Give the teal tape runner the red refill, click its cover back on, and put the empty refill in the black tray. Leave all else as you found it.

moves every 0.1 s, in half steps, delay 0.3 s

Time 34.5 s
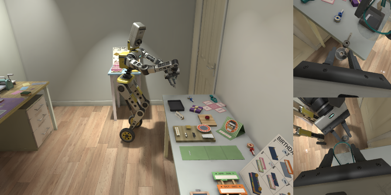C525 R562666731500586551600500501055e494638716 L567688742532572438411500455037e537659846

R499500499 L499500499 B503500442
B503499437
B503499433
B504500429
B504500425
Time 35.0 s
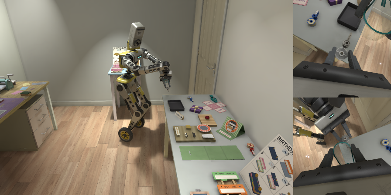C525 R542666712509586550598500482055e472638710 L549688721519572433404500472037e539659829

L500500500 B504500422
R497500500 B504500420
B504500419
B504499418
B504499417
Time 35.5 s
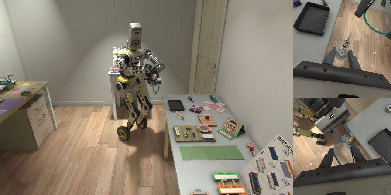C525 R507666690523586546590500456055e440638708 L516688698500572430400500500037e536659804

B504500416
R500500500 B504500416
B504500418
B504499419
B504499421
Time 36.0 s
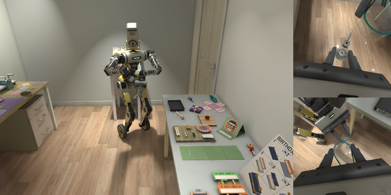C525 R462666679536586536571500430055e403638717 L473688683479572434405500531037e526659778

B504500424
B503500427
B503500431
B503500435
B503500439
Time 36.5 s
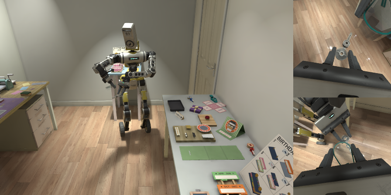C525 R417666682545586524547500412055e372638735 L428688682459572443419500558037e508659757

R503500500 B503500444
B503500449
B502500455
L501500499 B502500461
B502500467
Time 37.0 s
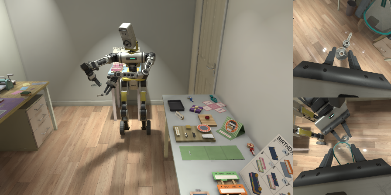C525 R383666694550586512524500403055e353638757 L395688692447572455435500576037e489659745

R501500499 B501500473
L503500500 B501500479
L503498500 B501500486
R501500499 B500500493
L501500499
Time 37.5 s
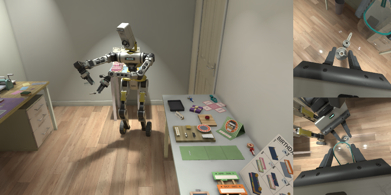C525 R365667704551586505510500400055e344638771 L376688700441572463447500585037e478659740

hold
hold
hold
hold
L510500498500498500500
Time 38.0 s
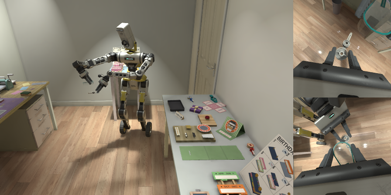C525 R362666707551586503507500400055e343638774 L373688702440572464449500586037e476659739

L525500496500496500500
L549500490500492500500
L570500484500490500500
L589500480500486500500
L599502478500484500500
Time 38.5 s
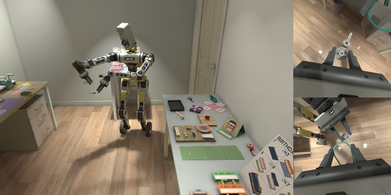C525 R362666706551586503507500400055e343638774 L377688702441572463447500585037e478659738

L605502478501482499500
L606502477501482499500
L606502477500482500500
L606502477500482500500
L605502478500482500500
